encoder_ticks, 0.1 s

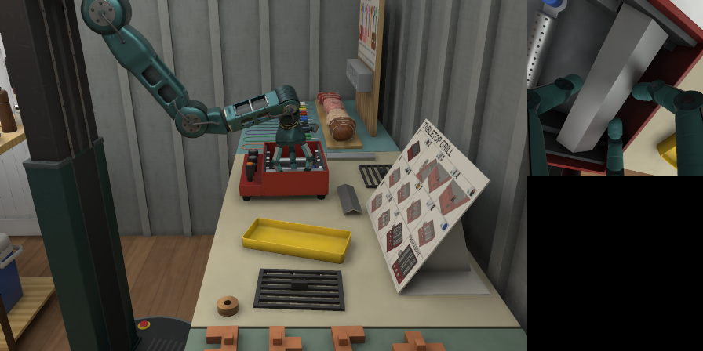R joints -17 27 79 34 -95 101, 523 180 81, 11 -8 -99, 18 -98 9, 60, tips 0 -51 152, 27 15 150, -28 16 151. Torso joints 792. Base. Camera 718 -1116 627, -20 90 -39, 98 21 -3
1860,2356,2947,2435,962,3194,60,0,-51,152,27,15,150,-28,16,151,792,0,0,2048

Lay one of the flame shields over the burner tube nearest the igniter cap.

1861,2353,2950,2438,961,3192,77,0,-54,152,39,22,152,-41,24,152,792,0,0,2048
